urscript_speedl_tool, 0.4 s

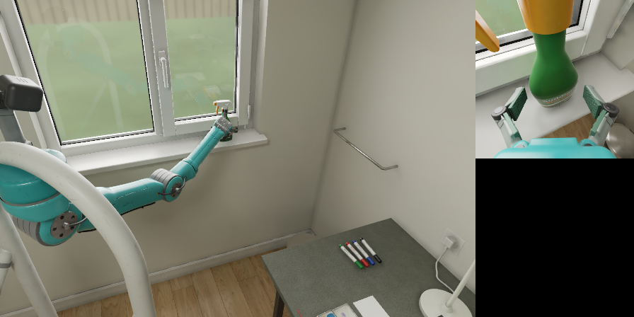R -49 797 1496, 1 53 85, 100 1 -2, 96. Camera 1841, 1 54 84, 100 -2 0

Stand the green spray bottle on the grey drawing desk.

speedl(in_tool([0.001, 0.001, 0.063, 0.00, 0.00, 0.00]), a=5)
rq_move(0)
